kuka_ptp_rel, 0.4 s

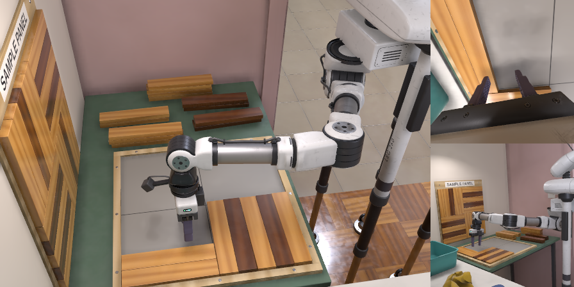R joints -66 100 92 82 -93 -90 -10, 778 276 61, 2 13 -99, -10 -99 -14, 54. Torso joints 538. Base. Camera 904 984 977, -20 -72 -67, -96 27 0

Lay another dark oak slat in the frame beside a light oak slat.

PTP_REL {A1 -3.59, A2 1.58, A3 -2.18, A4 17.33, A5 -3.02, A6 0.08, A7 -14.10}
GRIP(57.4)
SET_torso({t1 -1.5})
